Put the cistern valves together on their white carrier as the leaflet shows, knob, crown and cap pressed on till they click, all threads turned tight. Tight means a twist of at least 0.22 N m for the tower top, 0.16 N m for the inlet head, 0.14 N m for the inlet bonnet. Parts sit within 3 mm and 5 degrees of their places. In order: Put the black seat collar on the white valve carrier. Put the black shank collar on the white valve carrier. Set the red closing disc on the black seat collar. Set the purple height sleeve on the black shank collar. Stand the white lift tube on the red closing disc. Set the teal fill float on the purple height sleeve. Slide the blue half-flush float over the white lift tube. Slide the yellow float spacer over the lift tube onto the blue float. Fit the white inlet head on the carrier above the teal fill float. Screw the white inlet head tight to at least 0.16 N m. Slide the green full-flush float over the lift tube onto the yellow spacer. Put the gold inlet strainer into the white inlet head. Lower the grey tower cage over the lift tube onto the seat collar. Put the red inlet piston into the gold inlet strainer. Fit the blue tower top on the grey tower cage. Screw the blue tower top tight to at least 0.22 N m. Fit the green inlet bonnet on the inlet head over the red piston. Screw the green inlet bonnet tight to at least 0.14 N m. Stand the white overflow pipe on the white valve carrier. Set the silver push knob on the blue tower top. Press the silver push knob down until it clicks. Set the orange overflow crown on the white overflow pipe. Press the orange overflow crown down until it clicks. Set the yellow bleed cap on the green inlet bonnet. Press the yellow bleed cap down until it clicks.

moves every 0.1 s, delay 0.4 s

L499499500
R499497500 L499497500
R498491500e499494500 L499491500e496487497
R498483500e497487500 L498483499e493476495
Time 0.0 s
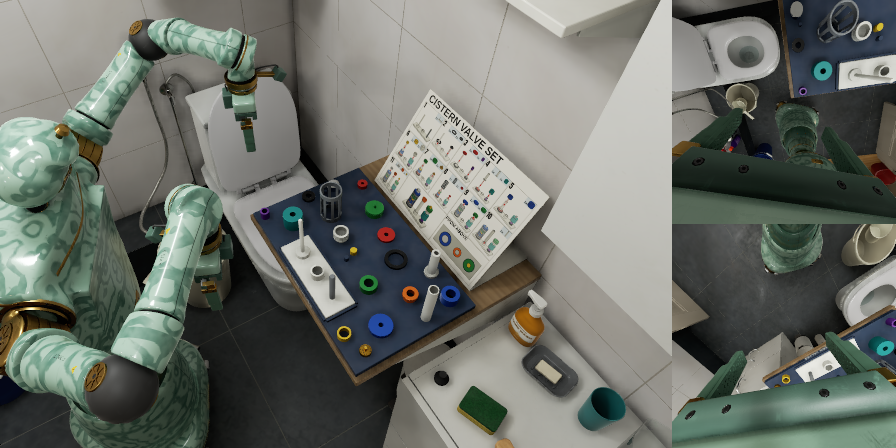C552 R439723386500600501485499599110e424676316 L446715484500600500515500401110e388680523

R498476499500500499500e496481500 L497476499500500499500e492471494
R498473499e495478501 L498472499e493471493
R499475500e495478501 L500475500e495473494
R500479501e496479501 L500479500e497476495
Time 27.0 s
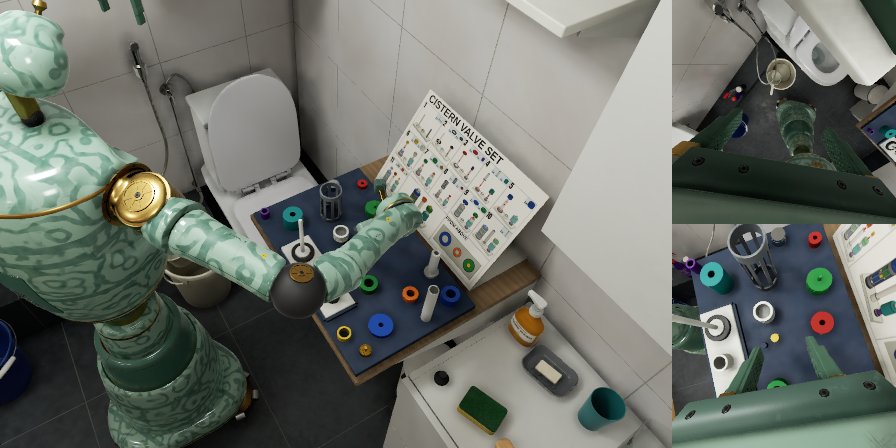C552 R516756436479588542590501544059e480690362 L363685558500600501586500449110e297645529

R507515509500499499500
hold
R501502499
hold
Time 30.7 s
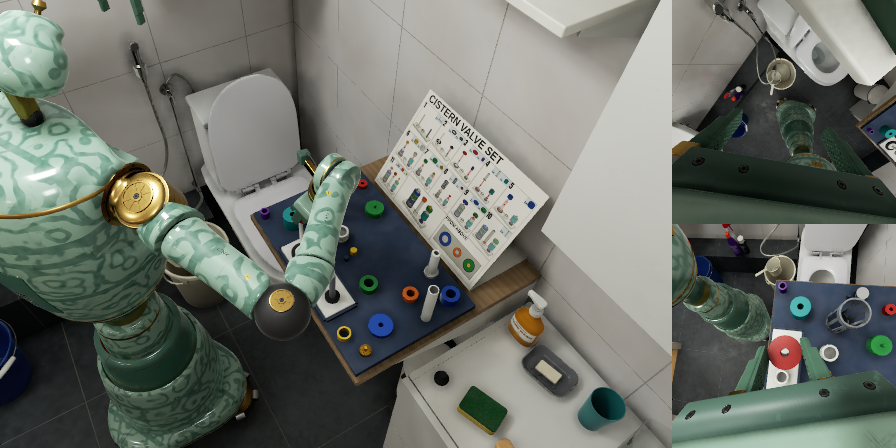C552 R477737439466588532566499575044e474693354 L363685558500600501586500449110e297645529

R500501500
R500503500
R500505500
R500506500
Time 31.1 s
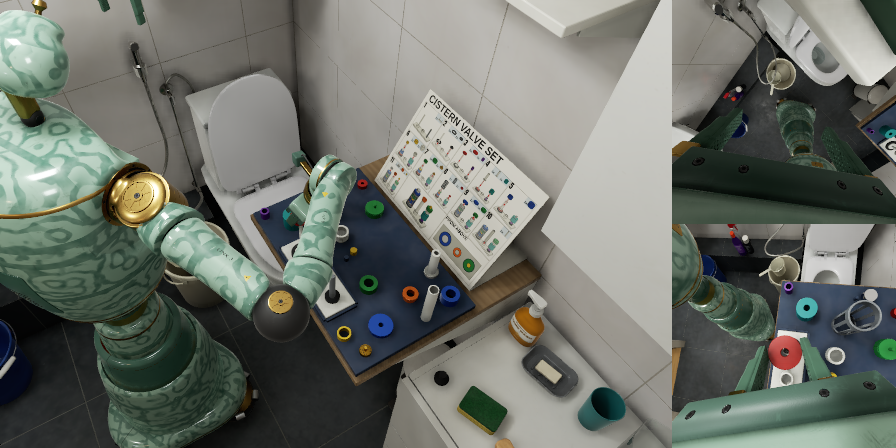C552 R476738438464588531565500576044e474693353 L363685558500600501586500449110e297645529

R500508500
R499510500
R500515500501500500500
R500521499
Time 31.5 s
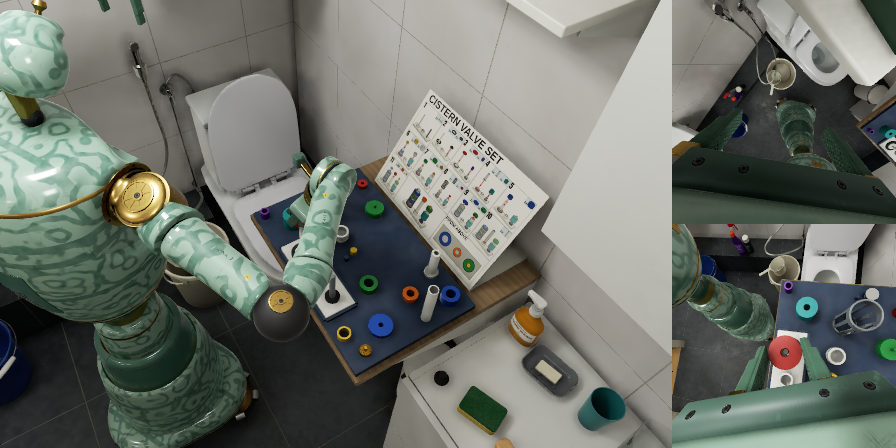C552 R476739438464588531565500576044e474693353 L363685558500600501586500449110e297645529

R500528499
R500532500
R499535500e503503505
R500534500e505500507
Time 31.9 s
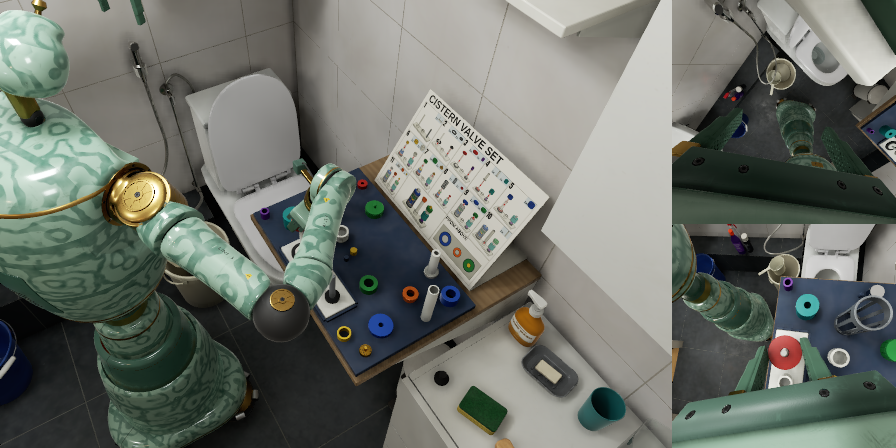C552 R475745438464588531565500576044e474693353 L363685558500600501586500449110e297645529

R500532500e507494508
R499529499
R499521500
R500513500
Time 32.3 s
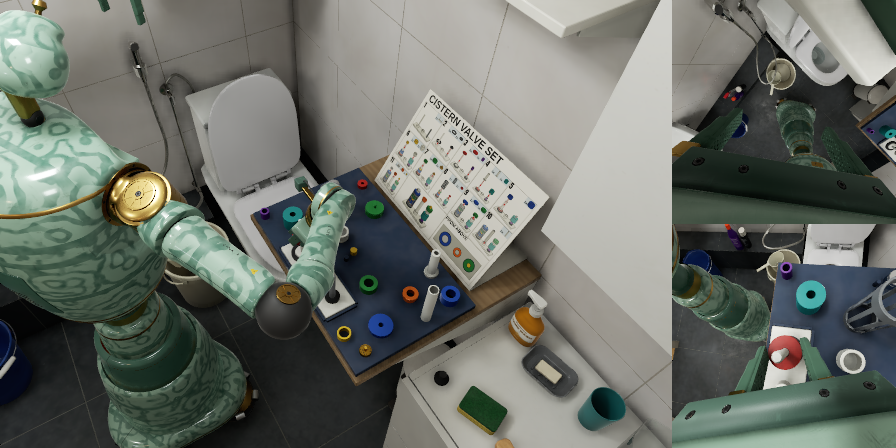C552 R475757438464588531565500576044e475693354 L363685558500600501586500449110e297645529

R500507499
hold
hold
hold
